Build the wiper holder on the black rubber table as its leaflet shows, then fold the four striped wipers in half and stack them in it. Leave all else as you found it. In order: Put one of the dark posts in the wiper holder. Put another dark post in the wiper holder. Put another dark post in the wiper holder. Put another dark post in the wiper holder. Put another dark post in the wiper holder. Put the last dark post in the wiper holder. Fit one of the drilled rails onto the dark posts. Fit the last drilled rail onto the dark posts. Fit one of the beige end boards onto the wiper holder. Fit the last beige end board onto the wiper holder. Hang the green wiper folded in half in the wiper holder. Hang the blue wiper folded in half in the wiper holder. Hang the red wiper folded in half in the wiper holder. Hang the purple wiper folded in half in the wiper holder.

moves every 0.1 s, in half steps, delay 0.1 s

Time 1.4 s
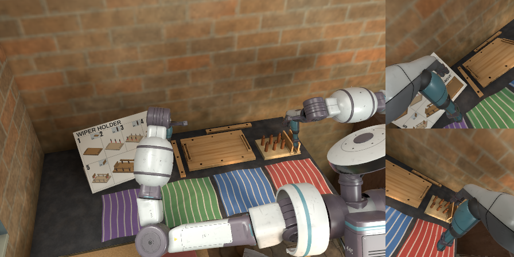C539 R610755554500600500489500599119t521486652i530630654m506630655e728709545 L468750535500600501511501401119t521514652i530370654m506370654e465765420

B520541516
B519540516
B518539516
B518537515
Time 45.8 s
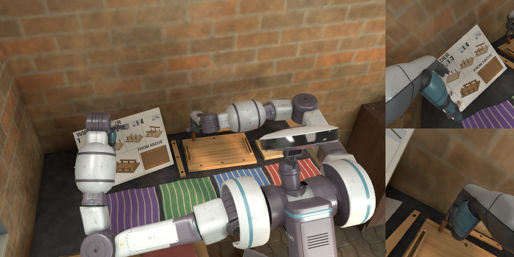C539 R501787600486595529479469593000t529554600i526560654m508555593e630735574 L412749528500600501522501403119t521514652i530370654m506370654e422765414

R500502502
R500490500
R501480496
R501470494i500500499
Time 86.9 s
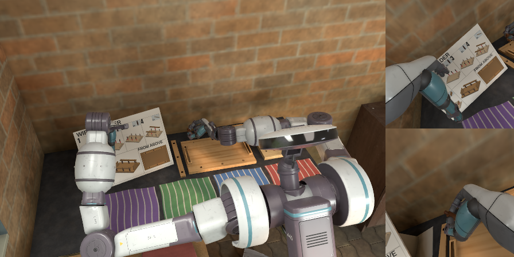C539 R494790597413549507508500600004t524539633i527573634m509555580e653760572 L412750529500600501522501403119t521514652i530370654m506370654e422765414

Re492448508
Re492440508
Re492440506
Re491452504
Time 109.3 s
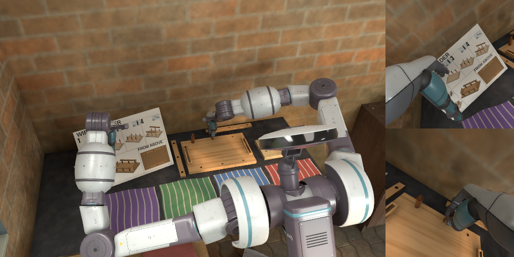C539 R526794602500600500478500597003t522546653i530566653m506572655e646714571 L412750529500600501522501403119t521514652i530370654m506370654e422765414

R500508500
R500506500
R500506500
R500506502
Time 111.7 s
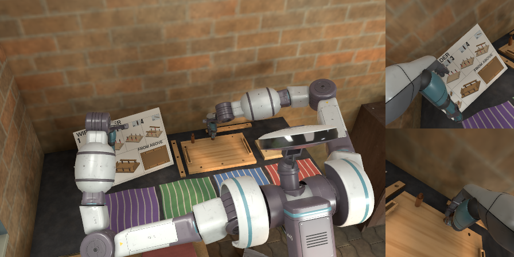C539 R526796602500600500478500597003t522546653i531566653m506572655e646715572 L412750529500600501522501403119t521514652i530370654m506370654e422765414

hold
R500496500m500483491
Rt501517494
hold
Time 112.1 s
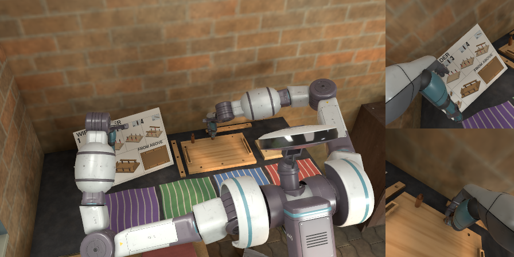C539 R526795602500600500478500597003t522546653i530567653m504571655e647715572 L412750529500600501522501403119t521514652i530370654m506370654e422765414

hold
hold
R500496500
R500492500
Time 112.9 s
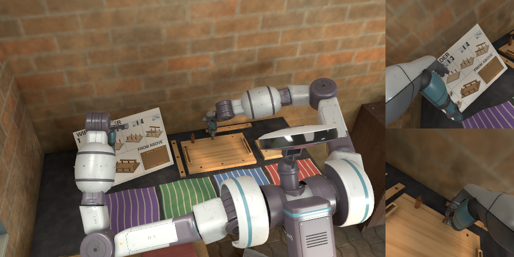C539 R526793602500600500478500597003t523546653i530567653m504571654e647714571 L412750529500600501522501403119t521514652i530370654m506370654e422765414

R500494500
Rt499517494i499495498
hold
hold
R500502500
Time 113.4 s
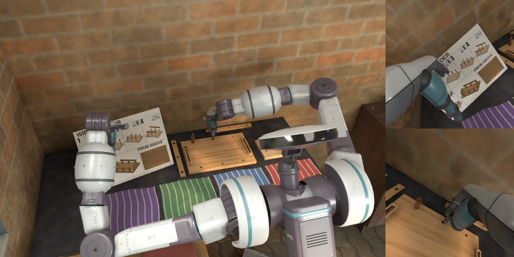C539 R526792602500600500478500597003t523546653i530567653m504571654e647714571 L412750529500600501522501403119t521514652i530370654m506370654e422765414

R500506500
R500510500
R500512500
R500514500t498518493i499494498m503484491
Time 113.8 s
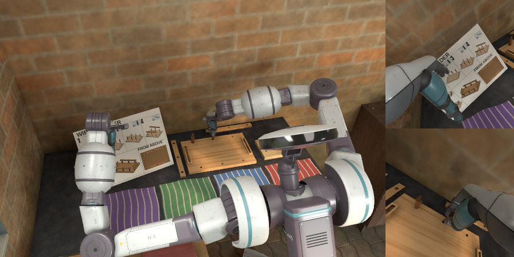C539 R526793602500600500478500597002t523546653i530567653m504571654e647714571 L412750529500600501522501403119t521514652i530370654m506370654e422765414

R500518500498500500500t499521492i499492497m503482491e498506501
R500522500t499524490i499490496m503481490e494502501
R500526500t499526489i499489496m502482490e498506501
R500530500t502528488i499485493m502488495
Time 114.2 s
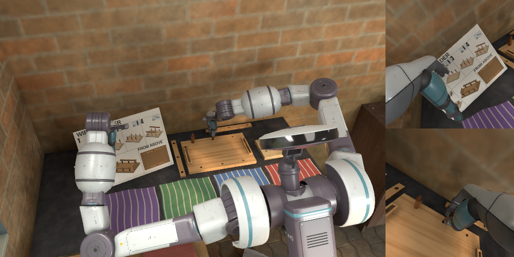C539 R526793602500600501478499597002t523546653i530567653m505571654e647714571 L412750529500600501522501403119t521514652i530370654m506370654e422765414

R500534500
R502536500
R501532502
R500514502
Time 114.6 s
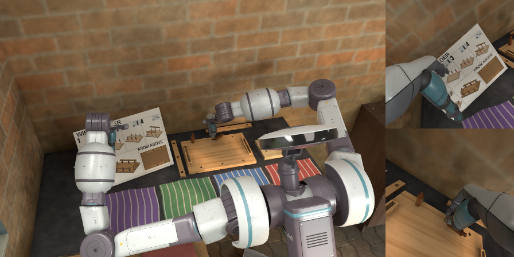C539 R526797602500600500478500597000t523552651i529565652m507562650e646716572 L412750529500600501522501403119t521514652i530370654m506370654e422766414

R500506498i500486494m500497499
R500504498t499496502i501504502m499505504
Rt499498502i501502502m499503504
R500502502t499499502i500501502
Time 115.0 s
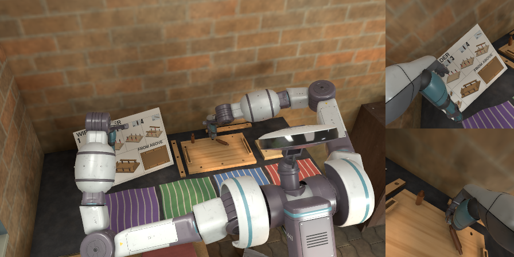C539 R526799602500600500478500597000t522550652i530568654m506564653e646717572 L412750529500600501522501403119t521514652i530370654m506370654e422765414

R500498500t499502501i500498501
R500490498t500501500m500501500
R503480497t501512496i499492497m500496498
R505470495t503524490i499485493m501492496
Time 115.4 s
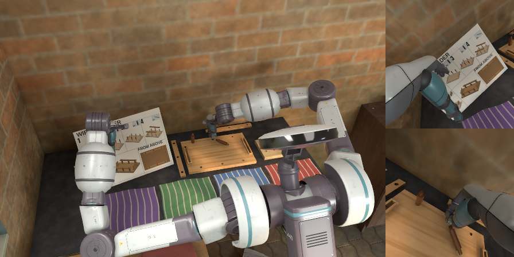C539 R526798602500600500478500597000t521550653i530567655m506564654e646717572 L412750529500600501522501403119t521514652i530370654m506370654e422765414

R506464493500502500500t504529487i499481491m501490496
R509464490500506500500t503521492i500486494m501495498
R511468486500514500500t502512495i500491496m500498499e501474494
R516476485500520498500t501505498i500496499m500501500e493474494
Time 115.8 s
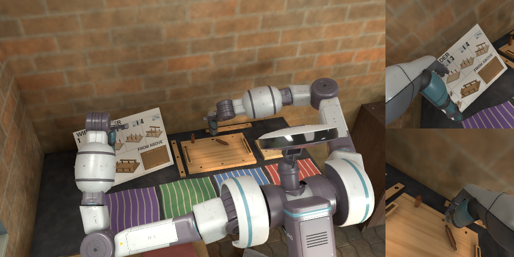C539 R528791600500600500480500598000t521554652i531565654m506561653e648714571 L412750529500600501522501403119t521514652i530370654m506370654e422765414

R516482485500524498500t500498500i500501500m499502501e491480496
R516488483500526498500e488486497
R516488485500528500500e490488498
R516488485500524500500e490490498
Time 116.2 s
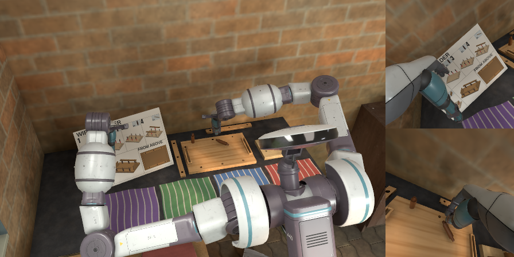C539 R531787597500600500497500600000t521552652i531567654m505563654e647710570 L412750529500600501522501403119t521514652i530370654m506370654e422765414

R513490489500520498500e490490498
R510494492500516498500e490490498
R508496494499510498500i499499500
Rt500502500i499498500m501500500
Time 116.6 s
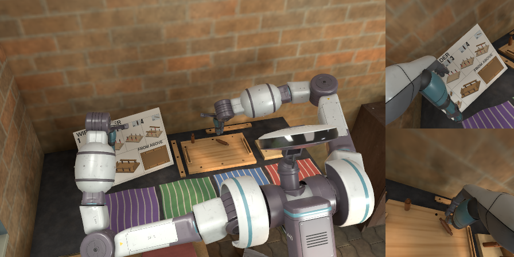C539 R534785595500600500511500599000t521551652i531567654m505563654e645708570 L412750529500600501522501403119t521514652i530370654m506370654e422765414

R500498500500502500500t500503499
R500500500t500501500
hold
hold
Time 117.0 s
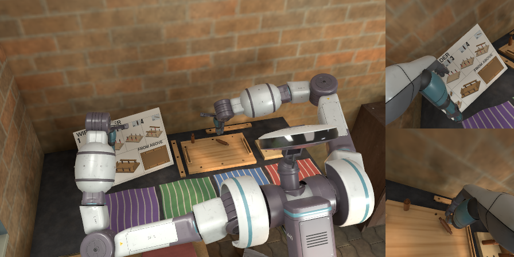C539 R534785595500600500512500599000t521552652i530567655m506563654e645707570 L412750529500600501522501403119t521514652i530370654m506370654e422765414

Rt500498501i500504501m500499499
Rt500484503i500522504m501491488
Rt498460504i497536504m502485465
Rt498449501i494550499m502490448
Rt502456498i494537496m501499457
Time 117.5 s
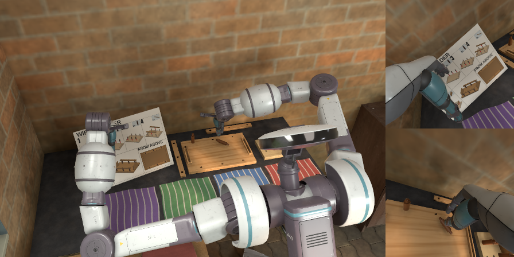C539 R534785595500600500512500599013t521536656i530586659m507553640e645707570 L412750529500600501522501403119t521514652i530370654m506370654e422765414

Rt502470495i494527494m501504477
Rt502483496i497513496
Ri498507498m500502496
Rm500502496
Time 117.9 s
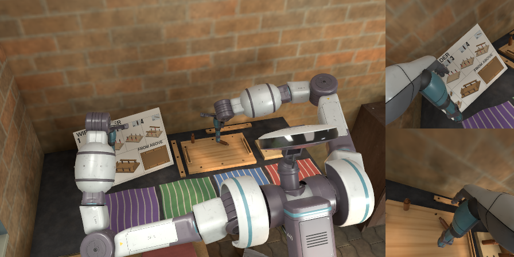C539 R534785595500600500512500599079t521490653i522627654m509552597e645707570 L412750529500600501522501403119t521514652i530370654m506370654e422765414

hold
Rt500505501
Rt500509501i500496501
R500502500500502498500t500511501i500493502
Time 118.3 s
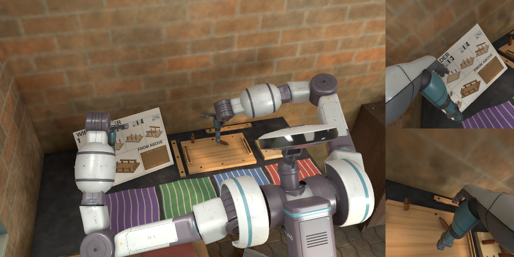C539 R534785595500600500512500599082t522489652i522629653m509554593e645707570 L412750529500600501522501403119t521514652i530370654m506370654e422765414

R500502500499504498500t499511500i499491501
R502504500499506498500t499511500i499490501
R501504502499508498500t500511500i500489500
R502506500501510496500t500510500i500490500
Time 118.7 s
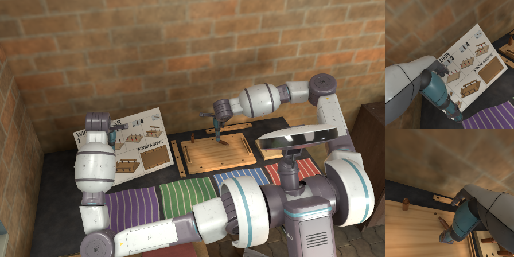C539 R534786595501600500515500599062t521503653i521617655m509554593e644708570 L412750529500600501522501403119t521514652i530370654m506370654e422765414

R502506500501510496500t501510496i500489500
R502506500499510496500t502511488i500490495
R504504501499510496500t502511484i501489490
R504504501499510496500t501508486i502490485
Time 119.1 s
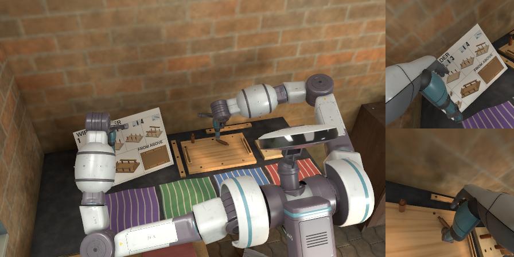C539 R535787595504600499522500597040t523518646i522603652m509554593e641708570 L412750529500600501522501403119t521514652i530370654m506370654e422765414

R502506500499510496500t501506490i503491485
R502506500499510496500t500508495i502491490
R502506500501510496500i502490495
R504506501501510496500t500507499i501491499
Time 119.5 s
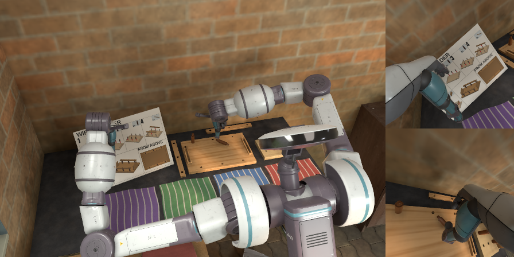C539 R535788595506600498529500596025t524527634i525590636m509554593e638708570 L412750529500600501522501403119t521514652i530370654m506370654e422765414

R502506500499510496500t501506500i501495500
R502504500499510496500t500497500i500498499m500500499e480494497
R502504500499510496500t500496500i500499500
R502504500501510496500t500499500
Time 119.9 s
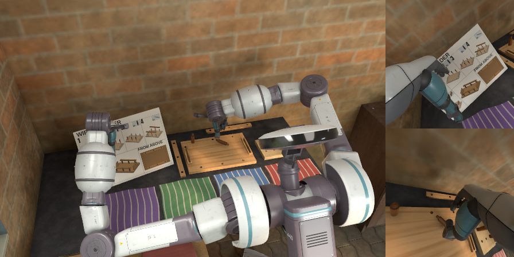C539 R536789595509600498536499593018t524530633i526583635m509554593e635709570 L412750529500600501522501403119t521514652i530370654m506370654e422765414

R504508501499510496500t500503500
R504506501499510496500t500505500m500500501
R504506501499510496500t501504499i501496499m500500499
R502504500501510496500t500500499i500501500m500500501
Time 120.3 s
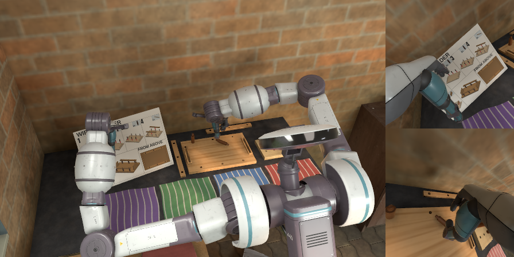C539 R537790595511599496542499591016t524532633i526583635m509554593e632709570 L412750529500600501522501403119t521514652i530370654m506370654e422765414

R502506500501510496500t500501500
R502506500499510496500i500502500m500500501
R504506501499510496500
R501506502499510496500
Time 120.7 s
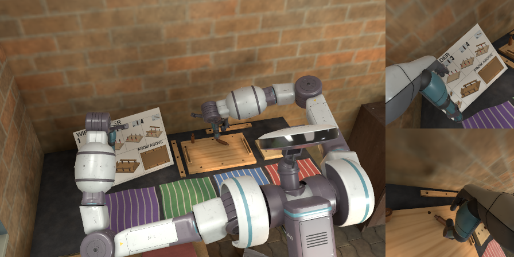C539 R538791595514599495549498587014t524534633i526583635m509554593e629710570 L412750529500600501522501403119t521514652i530370654m506370654e422765414

R502512500500508498500
R502518500500506498500
R502522500
R500526500
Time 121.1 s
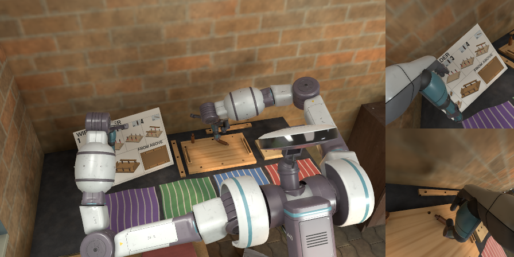C539 R538794595515599495553497585014t524534633i526583635m509554593e627712570 L412750529500600501522501403119t521514652i530370654m506370654e422765414

R500528500e498508501
R500528500
R500524500
R500526500
